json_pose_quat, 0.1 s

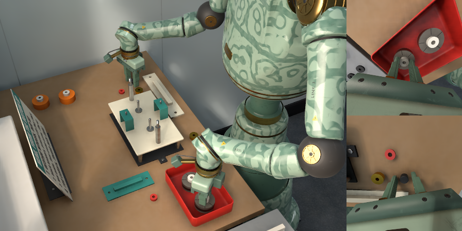R 395 -313 12, 0 0 -100, 50 -87 0, 37. L 273 278 44, 0 0 -100, -61 -80 0, 25. Base. Camera 516 972 1059, -15 -71 -69, -98 21 0
{"right": {"position": [0.395, -0.313, 0.012], "rotation": [0.000, -0.967, -0.257, -0.001], "gripper": 0.037}, "left": {"position": [0.273, 0.278, 0.044], "rotation": [0.001, -0.948, 0.320, -0.002], "gripper": 0.025}, "base": [0.000, 0.000, 0.000]}

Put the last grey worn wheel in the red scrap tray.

{"right": {"position": [0.394, -0.313, 0.009], "rotation": [0.001, -0.967, -0.257, -0.002], "gripper": 0.038}, "left": {"position": [0.273, 0.278, 0.041], "rotation": [0.001, -0.948, 0.318, -0.002], "gripper": 0.040}}
